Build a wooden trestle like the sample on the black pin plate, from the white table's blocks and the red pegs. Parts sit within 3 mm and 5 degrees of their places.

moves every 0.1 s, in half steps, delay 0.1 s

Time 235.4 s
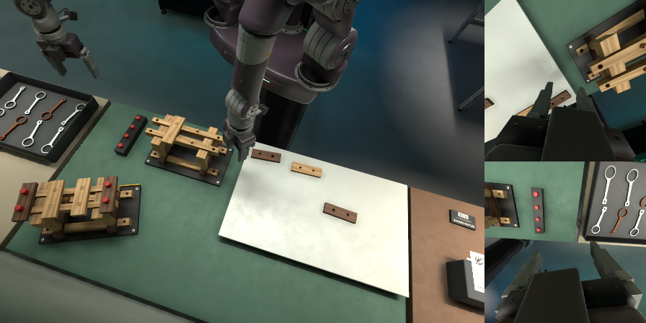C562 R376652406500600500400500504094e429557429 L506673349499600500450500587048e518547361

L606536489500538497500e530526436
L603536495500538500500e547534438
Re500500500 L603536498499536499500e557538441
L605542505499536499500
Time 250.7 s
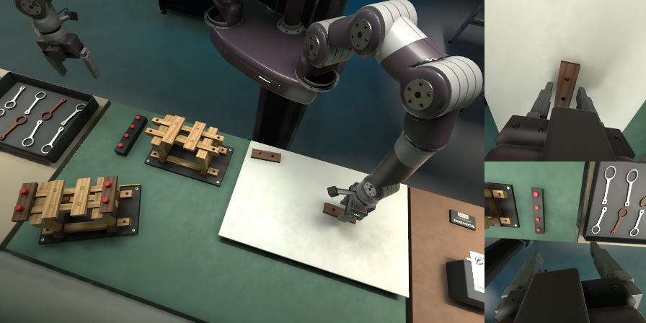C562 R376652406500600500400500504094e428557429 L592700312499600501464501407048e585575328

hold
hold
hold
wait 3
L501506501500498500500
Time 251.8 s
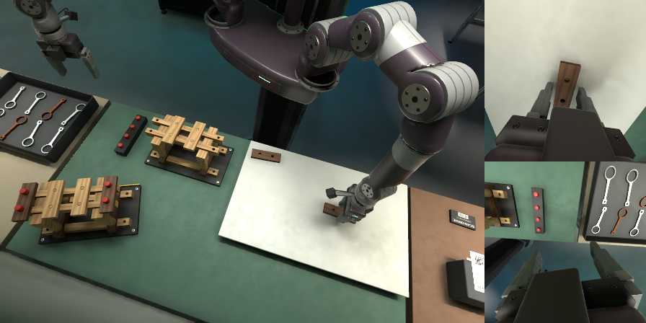C562 R376652406500600500400500504094e428557429 L591702312500600501465501406048e585578327

L500508503
hold
hold
hold
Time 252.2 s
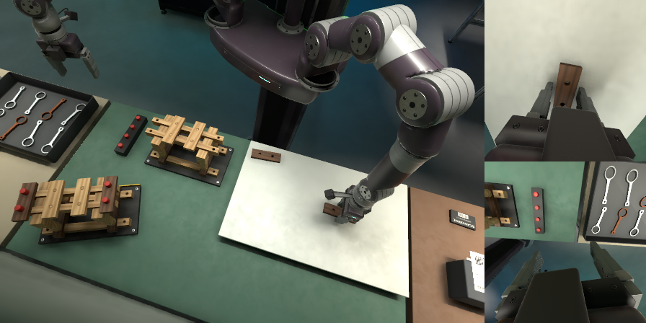C562 R376652406500600500400500504094e428557429 L591705312500600501465501406048e586580327

L500500503500500500480
hold
hold
hold
L496492504500502500500
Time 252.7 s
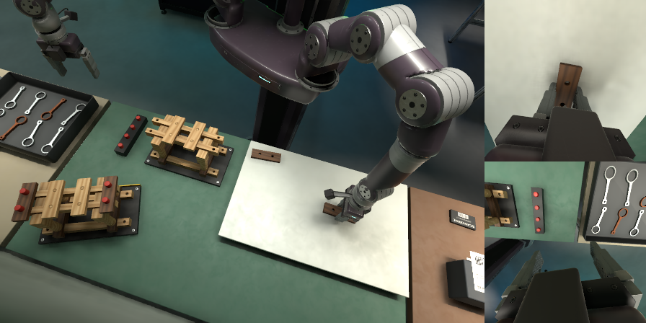C562 R376652406500600500400500504094e428557429 L591705312500600501465501406035e586580327

L488476508500504500492
L471464512500508500500
L453460520500512500500
L446466525500514500500
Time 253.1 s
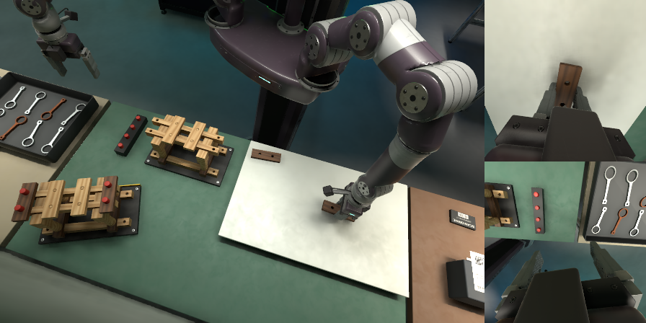C562 R376652406500600500400500504094e428557429 L588701314500600501462501407035e583575328

L452476521499514501500
L466486515500510500500
L485494508
hold
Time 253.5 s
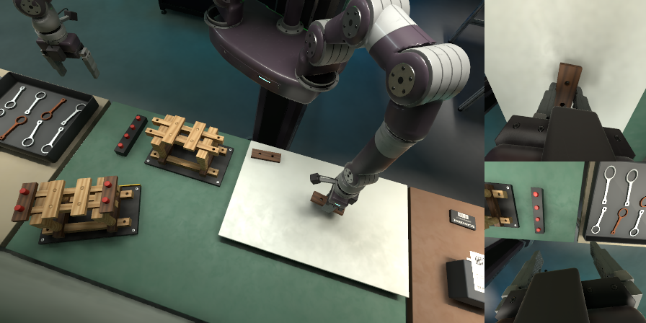C562 R376652406500600500400500504094e428557429 L578695318500600500454500411035e575569329

hold
hold
L490496505500504500500
Re500502500 L474492512500508500500e482490490
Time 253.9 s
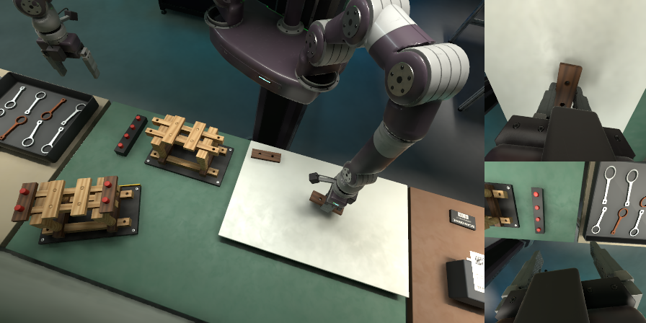C562 R376652406500600500400500504094e429557429 L578695318500600500453500412035e575569329

Re501502499 L452484521500512500500e464482487
L431478530500518500500e443476498
L416474538500524500500e425474509
Re499502499 L406470543500526500500e415472515
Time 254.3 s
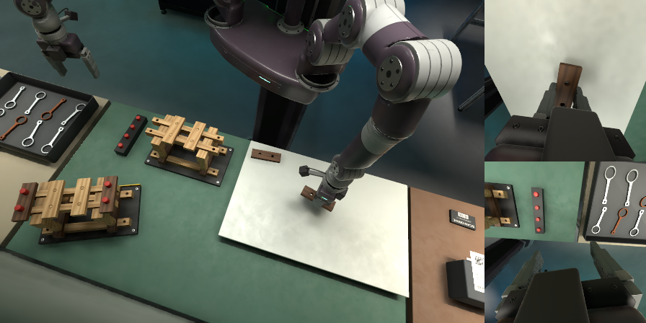C562 R376652406500600500400500504094e429557429 L568692321500600500445500416035e567566328

L403468543499526501500
L402468542500526503500
L402468542501528501500
L403470540501528501500
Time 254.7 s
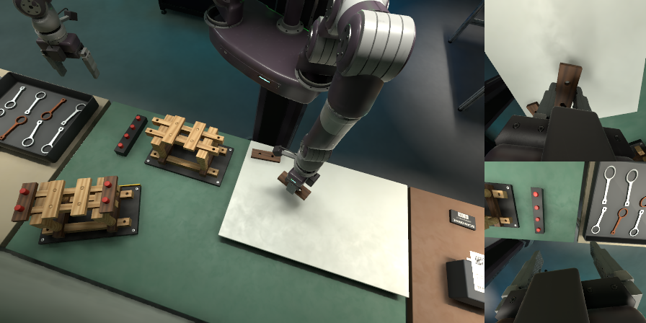C562 R376652406500600500400500504094e429557429 L547686330501600499430500428035e547559333

L403470540500528503500
L403468540500526503500
L402466542501526501500
Re499502499 L402466542501528501500e449476573
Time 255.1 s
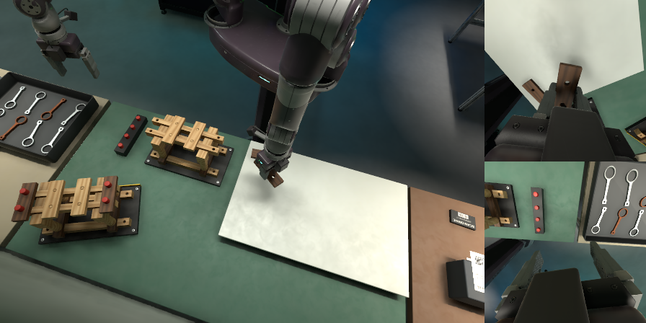C562 R376652406500600500400500504094e429557429 L526680338500600499417500444035e529553344

L400464537501528501500e461480578
L399464539500526500500
L401470543501526501500
L401474543501528501500
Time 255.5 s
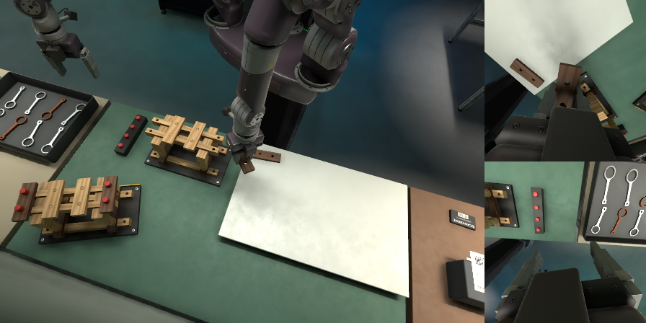C562 R376652406500600500400500504094e429557429 L505673347501600499408500462035e518548359

L401480543501528501500
L401484543503528503500
L399490542503528503500
L401494543501528501500
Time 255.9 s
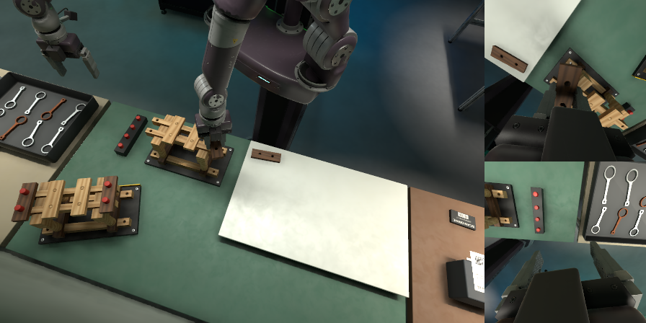C562 R375652406500600500400500504094e429557429 L483669355501600499402501482035e510548369

L401498543500528503500
L401502543500528503500
L399502542501528501500
L402504542501528501500
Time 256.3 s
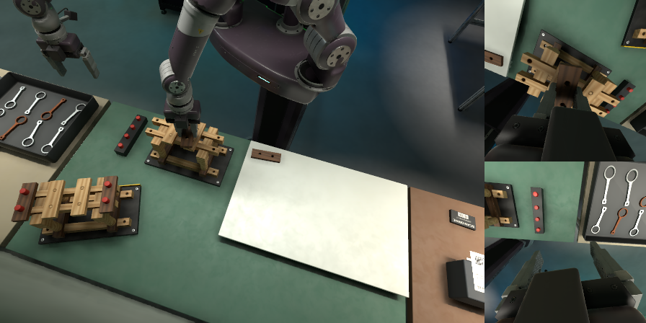C562 R375652406500600500400500504094e429557429 L461669364501600499400501502035e500555376

L407506538500526503500
L417508536500524503500
L434514530501520501500
L449518522501516501500
